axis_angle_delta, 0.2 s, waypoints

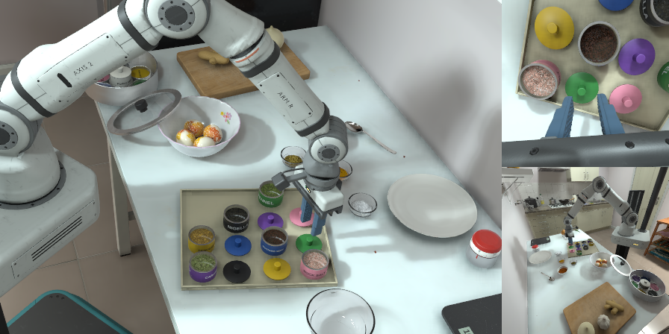R 373 -483 71, 0 1 -100, 45 89 1, 30. Base. Camera -519 -874 1086, 63 39 -67, 57 -82 7

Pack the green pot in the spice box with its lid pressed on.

position: -0.2 -0.5 -0.5; rotation: -0.98 -0.18 -0.08 0.3
base: 0.0 0.0 0.0
